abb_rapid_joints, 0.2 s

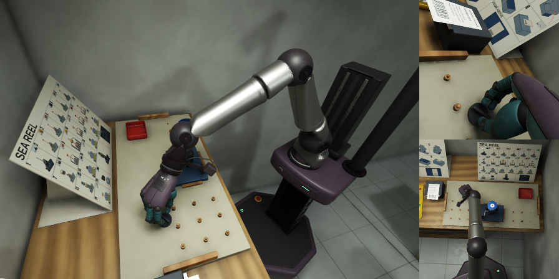R joints 21 36 9 80 27 36 -54, 666 -82 915, 0 0 -100, 93 36 0, 19, tips 15 30 124, 24 64 126, 6 63 125, -10 40 66, -22 39 60. Torso joints 575. Base. Camera 809 232 1484, -52 -57 -64, -79 61 9
MoveAbsJ [21.4,36.2,9.3,79.8,27.0,36.2,-54.2], vmax, fine, tool0;
g_MoveTo 18.7;
Set_thumb [15.1,30.0,124.5];
Set_index [23.6,63.8,125.7];
Set_middle [6.4,63.5,125.5];
Set_ring [-9.8,40.0,66.2];
Set_little [-21.6,38.8,60.0];
Set_torso [575.5];
Set_base [0.0,0.0,0.0];

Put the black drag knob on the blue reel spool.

MoveAbsJ [22.0,37.1,10.0,80.2,27.4,35.5,-55.7], vmax, fine, tool0;
g_MoveTo 9.3;
Set_thumb [15.1,35.0,124.5];
Set_index [23.6,57.8,125.7];
Set_middle [6.4,58.5,125.5];
Set_ring [-10.6,40.0,66.2];
Set_little [-21.0,38.9,59.5];
